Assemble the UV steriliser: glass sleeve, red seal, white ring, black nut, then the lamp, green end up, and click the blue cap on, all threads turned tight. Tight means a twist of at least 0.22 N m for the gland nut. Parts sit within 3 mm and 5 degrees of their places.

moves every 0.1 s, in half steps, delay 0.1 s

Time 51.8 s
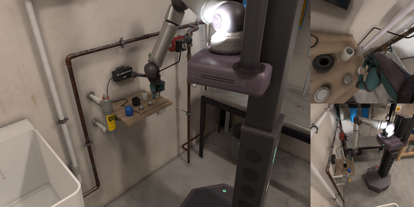C528 R490658554500600500518500598016t517525606i517568608m506544565r490541558l479541552e529530541

R416430426
R415434422498500500500
R413438423e452476465
R410442421498500500500e452486465
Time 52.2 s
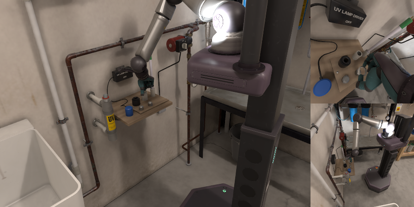C528 R475646541500600499518501598017t517525606i517568608m506545565r490542557l479541552e521523535

R410448421
R408452420498500500500
R405456419496500501500
R408460420
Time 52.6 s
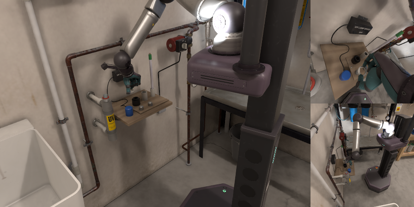C528 R459637527500600498518502598017t517525606i517568608m506545565r490542557l479541552e512521528

R411464423
R426470434498500500500
R444478450
R467486469
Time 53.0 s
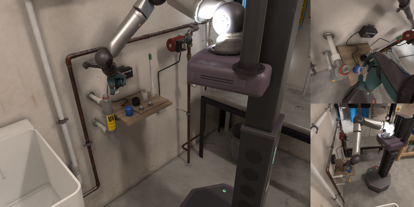C528 R443630514499600497518503598017t517525606i517568608m506545565r490542557l479541552e501522519

R486492485
R497496495
hold
hold
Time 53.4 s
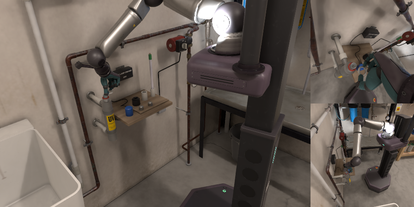C528 R438628509499600496518504598017t517525606i517568608m506545565r490542557l479541552e499522516

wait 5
R504498501
hold
hold
hold
R498504507502500508500
R490508511504500517500
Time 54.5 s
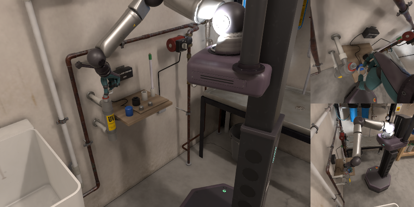C528 R438628509499600496518504598017t517525606i517568608m506545565r490542557l479541552e499522516

R485512514507500527500e504508509
R483514515510500531500
R483514513507500529500
R485514508506500525500
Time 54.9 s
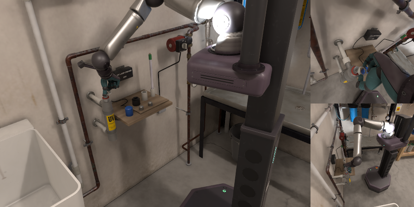C528 R435631512484599501518502598017t517525606i517568608m506545565r490542557l479541552e499523517

R487508505
R490506502502500508500
R492502502
R494502501499500496500
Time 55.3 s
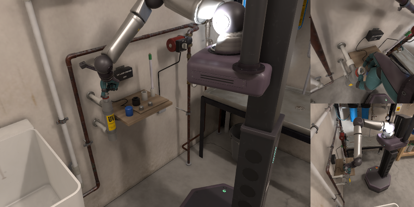C528 R432633513475597503518502598017t517525606i517568608m506545565r490542557l479541552e499524517

R496502501498500484500
R498504500495500472500
R500508500493500465500t499502499r500501500
R502508501493500463500
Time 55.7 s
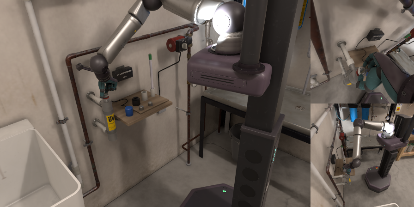C528 R431634513486599501518501598017t517525606i517568608m506545565r490542557l479541552e497526516

R502510500495500472500
R504508499496500484500
R504504499
R504500501500500498500
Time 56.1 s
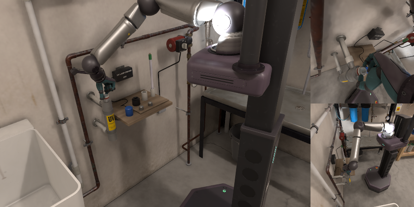C528 R431636513501600498518502598017t516525607i517568608m506545565r490543558l479541552e494530513

hold
hold
Rt499501499i500496499
Rt500501500i500499500
R502500501500502500500t500499500i500501500
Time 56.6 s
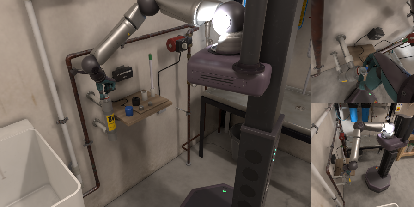C528 R432636513502600498518502598017t516525607i517568608m506545565r490543558l479541552e494531513

Rt500496501i500503500
R502498500t499494501i499505500
R502492500t499493500i499507500m500499504r500498503l500500502
R502474500t500496499m500500506r500498504l500499503
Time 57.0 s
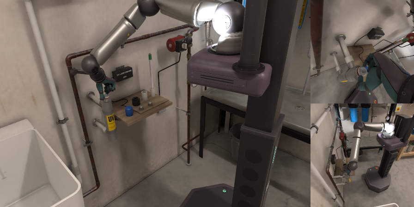C528 R432636513502600498519502598022t516521607i517571608m506545565r490543558l479541552e494531513

R505458505498496500500m500500506r500499503
R520452524493482504500m500500505r500500502
R539460548487464505500t500501500m500499504r500500502l500500502
R560486576481444507500
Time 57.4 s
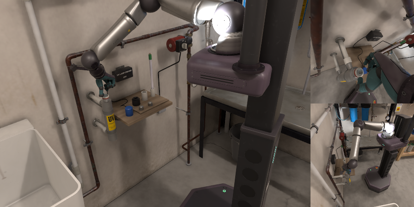C528 R432630514502600497516503599028t516517606i516576608m506544571r490541561l478540555e497526515

R575512593475430508500r500500502
R581536599473422507500r500500502l500500502e641492601
R580548597472422505500r500500502e640516591
R575558593474426502500r500500502
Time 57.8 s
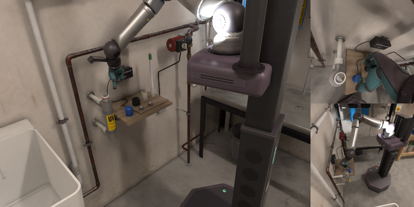C528 R443631528502599484477516596027t516518607i516576608m506543574r490541564l478540557e517519531

R567566588473432500500l501500501
R562568581477436500500
R556568575479440499500
R546554561483450498500l500499501
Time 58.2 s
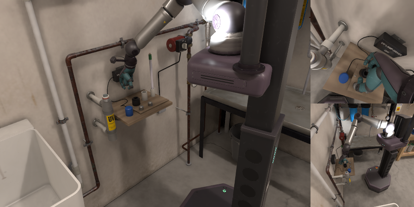C528 R456642544512595470440531574027t516518607i516576608m506543574r490541566l479540559e537528543

R536542545487464499500
R521524526494478500500
hold
R502502501500494500500
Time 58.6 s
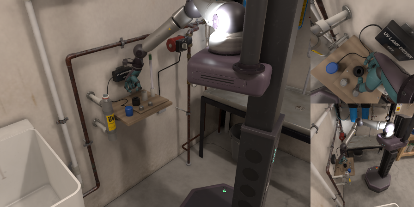C528 R463650553520592466424537554027t516518607i516576608m506543574r490541566l478539560e547542547

hold
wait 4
R501498498
R501498496
hold
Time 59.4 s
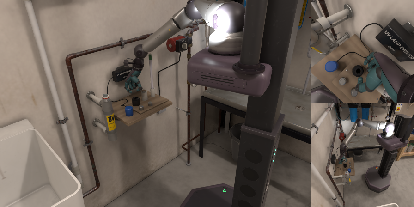C528 R463651553521592466423537552027t516518607i516576608m506543574r490541566l478539560e548543547

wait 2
Ri500500501m500500501
Rt501496506i500505508m500500508
Rt503487515i502516516m499510530
Rt499478516i505524514m499537546
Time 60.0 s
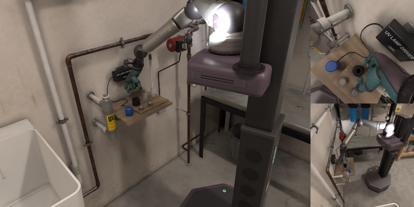C528 R463651553521592466423537552028t516517608i516578610m506543576r490541566l478539560e548543547

Rt497476510i505521507m500560540
Rt498482502i505510502m501545521
Ri503502501m501527503
Rt500497499i503502500m501512499
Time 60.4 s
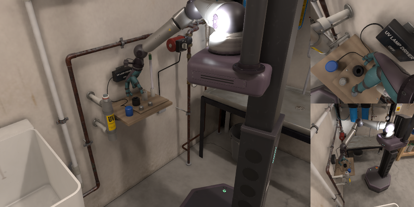C528 R463651553521592466423537552093t515491624i521604624m506595626r490541566l478539560e548543547

hold
Rm500504500
hold
hold
hold
